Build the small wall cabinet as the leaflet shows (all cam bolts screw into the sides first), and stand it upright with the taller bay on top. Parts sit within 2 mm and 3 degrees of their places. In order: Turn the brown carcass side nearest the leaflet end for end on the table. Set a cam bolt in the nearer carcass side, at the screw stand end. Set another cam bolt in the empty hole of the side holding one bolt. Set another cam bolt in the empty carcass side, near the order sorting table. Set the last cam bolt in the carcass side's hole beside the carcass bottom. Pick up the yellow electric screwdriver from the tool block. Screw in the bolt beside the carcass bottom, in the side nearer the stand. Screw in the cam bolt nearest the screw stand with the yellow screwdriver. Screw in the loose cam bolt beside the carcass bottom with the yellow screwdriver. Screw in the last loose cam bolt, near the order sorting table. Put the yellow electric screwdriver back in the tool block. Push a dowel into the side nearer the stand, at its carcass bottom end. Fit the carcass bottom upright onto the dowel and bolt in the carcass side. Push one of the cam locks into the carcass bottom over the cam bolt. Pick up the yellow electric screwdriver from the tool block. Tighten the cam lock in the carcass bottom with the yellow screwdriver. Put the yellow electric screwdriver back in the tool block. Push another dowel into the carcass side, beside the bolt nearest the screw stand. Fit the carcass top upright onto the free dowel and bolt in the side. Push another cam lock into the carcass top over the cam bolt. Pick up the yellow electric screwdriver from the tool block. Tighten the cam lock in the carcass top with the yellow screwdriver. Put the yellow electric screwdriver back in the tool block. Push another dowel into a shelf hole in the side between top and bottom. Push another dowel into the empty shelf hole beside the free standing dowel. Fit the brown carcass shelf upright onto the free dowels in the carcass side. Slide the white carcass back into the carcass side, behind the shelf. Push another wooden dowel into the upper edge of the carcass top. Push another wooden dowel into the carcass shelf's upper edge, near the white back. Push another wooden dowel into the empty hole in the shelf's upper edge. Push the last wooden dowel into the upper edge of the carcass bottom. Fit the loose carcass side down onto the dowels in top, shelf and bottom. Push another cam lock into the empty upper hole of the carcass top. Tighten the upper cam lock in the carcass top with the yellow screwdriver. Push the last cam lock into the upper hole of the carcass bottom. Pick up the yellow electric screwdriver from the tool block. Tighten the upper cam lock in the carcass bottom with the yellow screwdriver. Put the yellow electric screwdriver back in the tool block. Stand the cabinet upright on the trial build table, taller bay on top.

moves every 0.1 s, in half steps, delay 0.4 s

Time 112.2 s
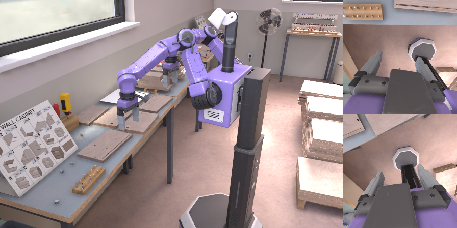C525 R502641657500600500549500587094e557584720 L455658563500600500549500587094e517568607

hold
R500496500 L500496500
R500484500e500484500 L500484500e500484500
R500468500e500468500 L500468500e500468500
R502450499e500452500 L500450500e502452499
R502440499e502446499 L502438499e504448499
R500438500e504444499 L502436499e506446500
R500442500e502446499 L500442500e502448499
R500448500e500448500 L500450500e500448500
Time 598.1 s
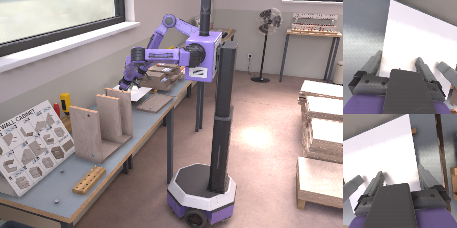C525 R432694786453588500534518592094e499573794 L417694744464588529531482593094e459602658

R510496438e499504503 L527496485
R509498441e499504503 L526496488
R507496443e499504503 L524494490
R506496446e499504503 L523494493
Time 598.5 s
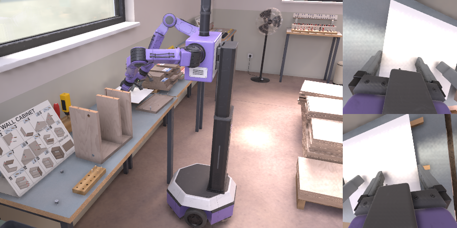C525 R435694779453588500534518592094e499572793 L420694737464588529531482593094e459600653

R505496448 L523494495
R505496448 L523496495
R505496448 L523494495
R507496448 L522494495
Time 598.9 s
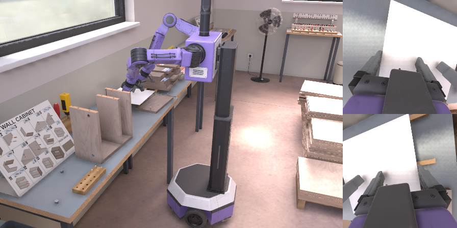C525 R438694773453588500534518592094e499572791 L423695730464588529531482593094e461599646

R507496448 L522494495
R505496448 L522496495
R505496448 L522496495
R505496448 L522496495
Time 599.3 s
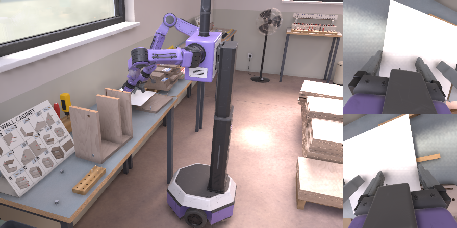C525 R440694768453588500534518592094e499572789 L425695725464588529531482593094e462599641

R505496448 L522494495
R505496448 L522494497
R505496450 L522494497
R505496450e495508506 L522496497
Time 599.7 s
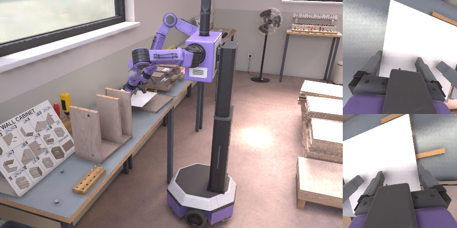C525 R442694763453588500534518592094e499571786 L427695721464588529531482593094e464598637

R505496448e495510510 L522496497
R505496448e494510508 L520494496
R505496448e496508501 L522494497
R505496448e497508497 L520494496
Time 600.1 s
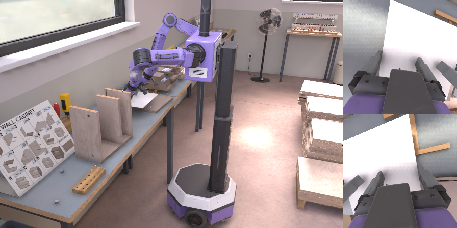C525 R444694759453588500534518592094e499571784 L429695716464588529531482593094e466598633

R505496448e497508497 L522496497
R505494448e495510504 L520496496
R504494453e494510508 L521496500
R500496460e495510510
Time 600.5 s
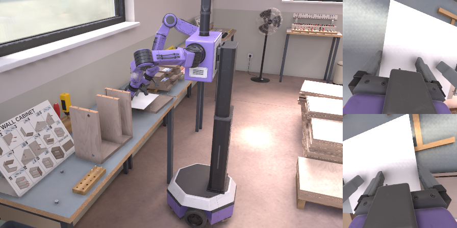C525 R446694754453588500534518592094e499572783 L431695712464589529531482593094e468598629

Re497508509
hold
hold
L511494522
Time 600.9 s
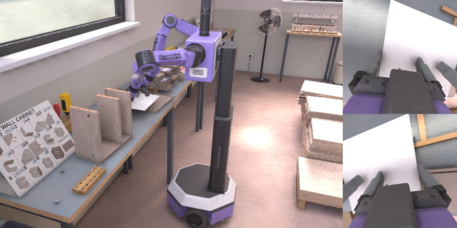C525 R448694750453588500534517593094e499572782 L433695708464588529531482593094e471598625

R495494470 L512494517
R499494463e495510510 L516494510
R503494455e493514513 L518494503
R507496448e493514513 L522494495
